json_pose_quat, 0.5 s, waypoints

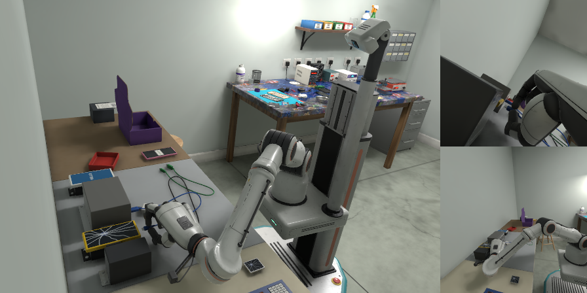R 708 189 41, 34 -70 -63, 18 -61 78, 0, tips 25 54 154, 26 80 156, 9 64 88, -14 62 79, -31 60 72. Base. Camera 868 1001 727, -38 -82 -44, -92 38 8
{"arm": {"position": [0.708, 0.189, 0.041], "rotation": [0.416, 0.888, 0.155, 0.117], "gripper": 0.000, "thumb": [0.025, 0.054, 0.154], "index": [0.026, 0.080, 0.156], "middle": [0.009, 0.064, 0.088], "ring": [-0.014, 0.062, 0.079], "little": [-0.031, 0.060, 0.072]}, "base": [0.000, 0.000, 0.000]}

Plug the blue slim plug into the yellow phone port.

{"arm": {"position": [0.709, 0.188, 0.042], "rotation": [0.415, 0.891, 0.146, 0.116], "thumb": [0.025, 0.057, 0.153], "index": [0.028, 0.072, 0.150], "middle": [0.009, 0.064, 0.089], "ring": [-0.015, 0.062, 0.078]}}
